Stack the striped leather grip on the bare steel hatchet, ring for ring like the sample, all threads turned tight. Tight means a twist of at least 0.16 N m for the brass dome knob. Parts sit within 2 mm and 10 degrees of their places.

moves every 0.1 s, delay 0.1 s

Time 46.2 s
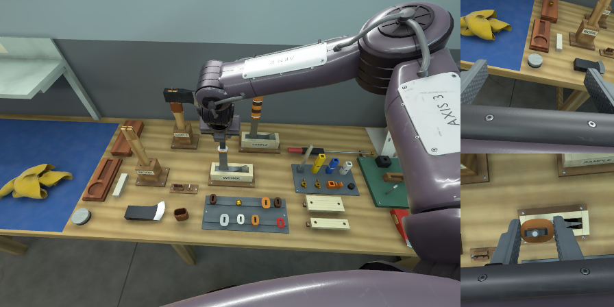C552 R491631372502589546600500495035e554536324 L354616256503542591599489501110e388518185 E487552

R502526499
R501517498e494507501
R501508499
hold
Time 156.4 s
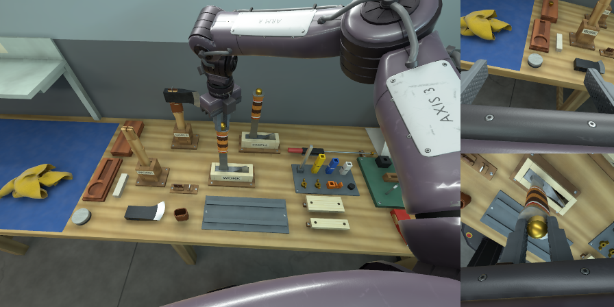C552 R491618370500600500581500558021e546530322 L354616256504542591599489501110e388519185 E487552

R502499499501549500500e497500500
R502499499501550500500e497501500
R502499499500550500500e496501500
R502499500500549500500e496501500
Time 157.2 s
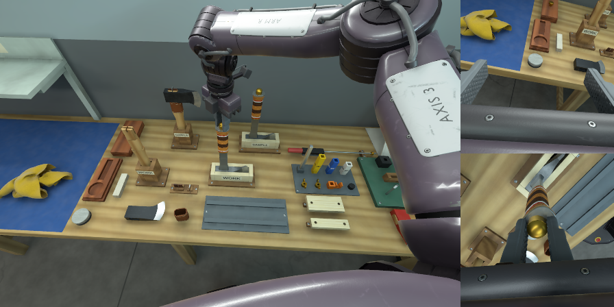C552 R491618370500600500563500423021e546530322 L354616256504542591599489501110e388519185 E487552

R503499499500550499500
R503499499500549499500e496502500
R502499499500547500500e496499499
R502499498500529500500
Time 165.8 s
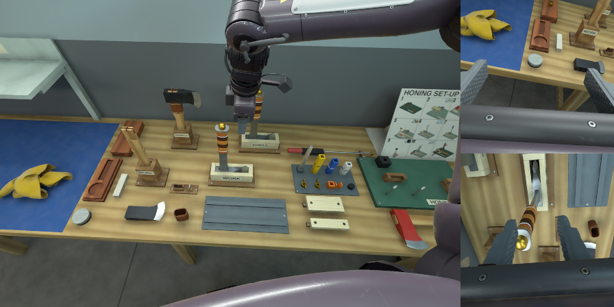C552 R506605359498599513497513401044e569518315 L354617256504542591599489501110e387519185 E487552

R517498489505492499500
R516497489505492499500
R516497489505492499500
R518497488506491499500
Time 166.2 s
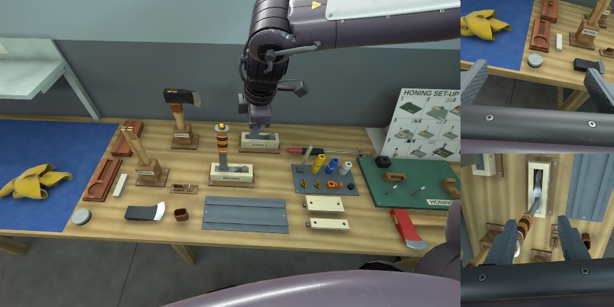C552 R512604354497598521510521403044e578517311 L354616256504542591599489501110e387519185 E487552

R521497486508489498500
R520497487509490498500
R514497491510493499500
R508498495508496500500
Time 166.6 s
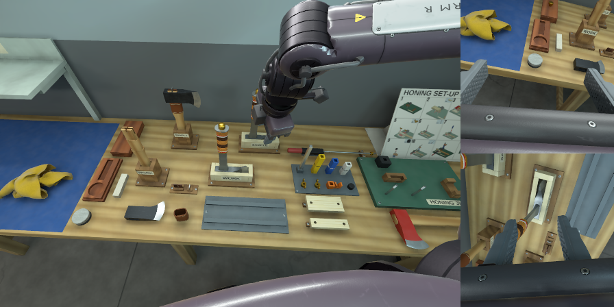C552 R520603350496594533524533409044e589517305 L354616257504542591599489501110e387519185 E487552

hold
hold
hold
R502499499
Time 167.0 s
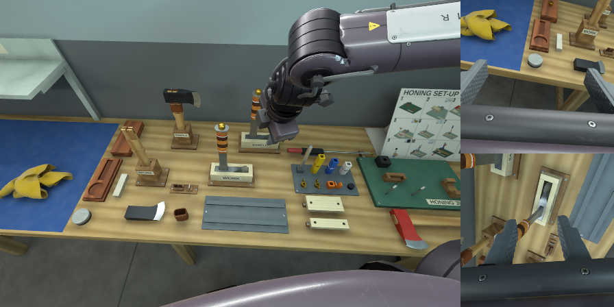C552 R521603349495593537527537411044e593518303 L354617257504542591599489501110e387519185 E487552

hold
hold
hold
hold
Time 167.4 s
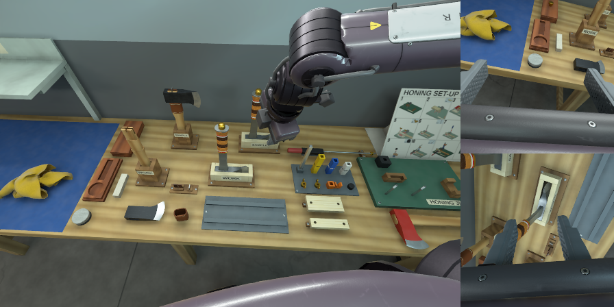C552 R521603349495593537527537411044e593518303 L354616257503542591599489501110e387519185 E487552

hold
R501500499
hold
hold
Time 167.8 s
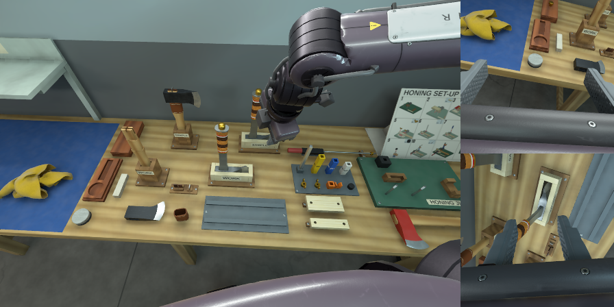C552 R521603349495593537527537411044e593518303 L354617257504542591599489501110e387519185 E487552

hold
hold
hold
hold
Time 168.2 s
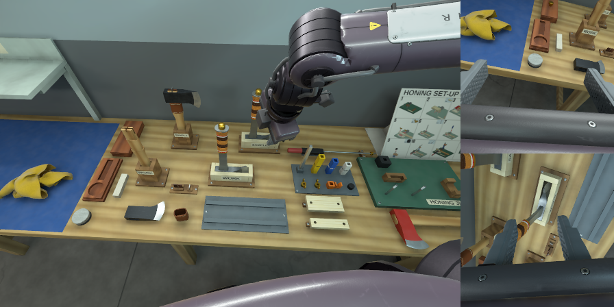C552 R521603349495593537527537411044e593518303 L354616257504542591599489501110e387519185 E487552

done
